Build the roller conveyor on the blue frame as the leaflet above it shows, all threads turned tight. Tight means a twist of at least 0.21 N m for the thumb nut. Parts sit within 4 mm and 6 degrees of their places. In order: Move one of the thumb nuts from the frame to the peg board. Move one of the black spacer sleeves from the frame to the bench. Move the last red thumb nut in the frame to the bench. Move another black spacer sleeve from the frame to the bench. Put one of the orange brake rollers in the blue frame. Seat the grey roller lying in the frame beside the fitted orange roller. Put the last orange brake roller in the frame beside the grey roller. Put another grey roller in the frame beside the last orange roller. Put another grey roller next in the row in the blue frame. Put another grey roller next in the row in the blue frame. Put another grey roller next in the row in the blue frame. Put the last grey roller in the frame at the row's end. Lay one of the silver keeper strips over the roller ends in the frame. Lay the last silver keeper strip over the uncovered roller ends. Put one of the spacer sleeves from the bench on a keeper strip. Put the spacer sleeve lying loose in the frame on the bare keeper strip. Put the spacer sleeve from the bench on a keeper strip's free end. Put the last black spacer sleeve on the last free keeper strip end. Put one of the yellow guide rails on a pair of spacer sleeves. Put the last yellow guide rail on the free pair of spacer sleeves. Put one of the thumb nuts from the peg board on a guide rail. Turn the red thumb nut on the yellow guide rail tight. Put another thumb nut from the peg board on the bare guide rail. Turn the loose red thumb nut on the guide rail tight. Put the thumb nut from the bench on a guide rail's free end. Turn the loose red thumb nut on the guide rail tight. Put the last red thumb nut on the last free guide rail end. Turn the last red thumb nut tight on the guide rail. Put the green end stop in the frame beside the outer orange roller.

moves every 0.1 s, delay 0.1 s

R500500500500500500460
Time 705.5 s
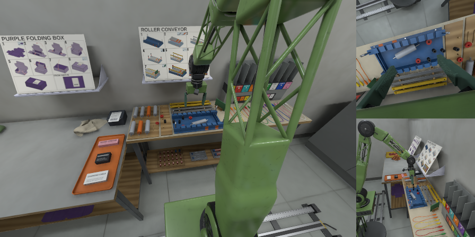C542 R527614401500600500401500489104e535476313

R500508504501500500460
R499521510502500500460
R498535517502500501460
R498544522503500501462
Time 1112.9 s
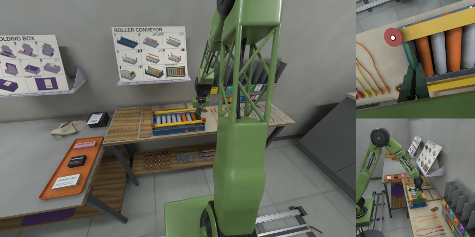C542 R539645410500600500401500489005e540488342

R500506500
R500512500
R500513501
R500509500
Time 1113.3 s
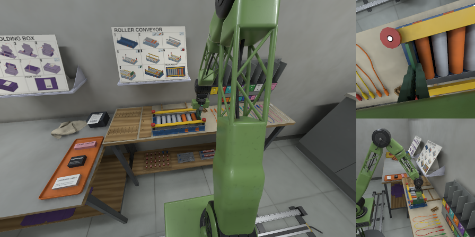C542 R539649410500600500401500489005e540490345

R500505500
hold
hold
hold
R500500500500500500524
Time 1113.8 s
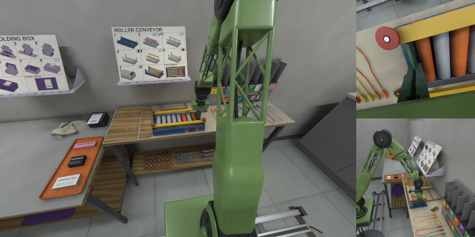C542 R539651410500600500401500489005e540491346

hold
hold
hold
hold
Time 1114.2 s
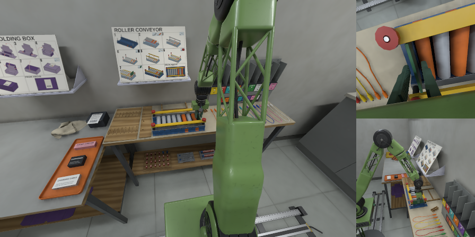C542 R539651410500600500401500489030e540491346

hold
R500494500
R500486500
R501478494
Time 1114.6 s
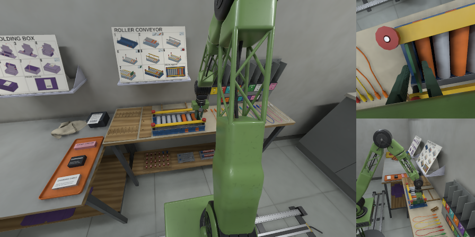C542 R539649410500600500401500489030e540489344

R502473484
R504471473
R505471465
R506474462
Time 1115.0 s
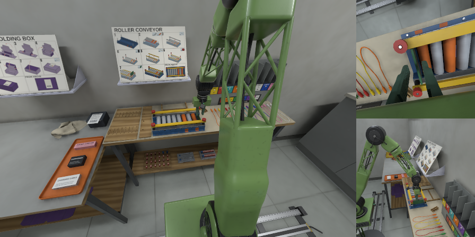C542 R540637402500600500401500489030e540481328

R506476464
R505480470
R503484476
R502488482
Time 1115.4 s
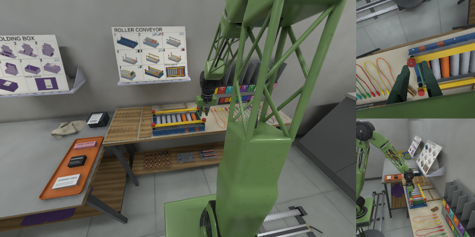C542 R542627387500600501401500489030e541475311

R502492488
R501496493
R500498498
hold
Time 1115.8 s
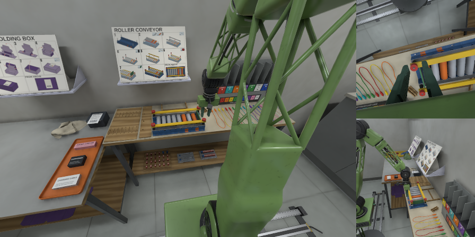C542 R542624382500600500401500489030e541474307

hold
hold
hold
hold
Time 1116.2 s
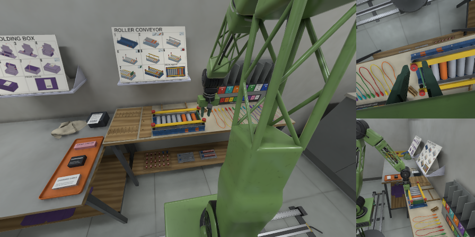C542 R542624383500600500401500489030e541474307

hold
hold
hold
hold
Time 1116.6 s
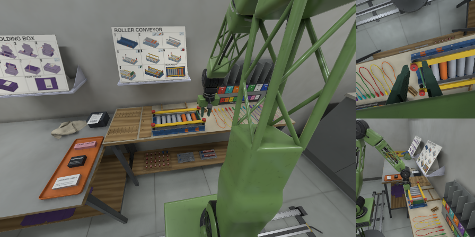C542 R542624383500600500401500489030e541474307

hold
hold
hold
hold
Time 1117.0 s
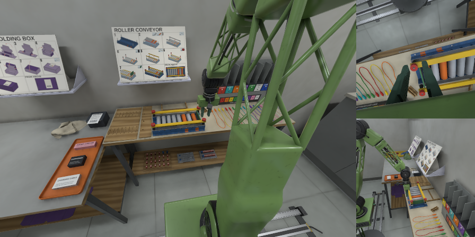C542 R542624383500600500401500489030e541474307

done
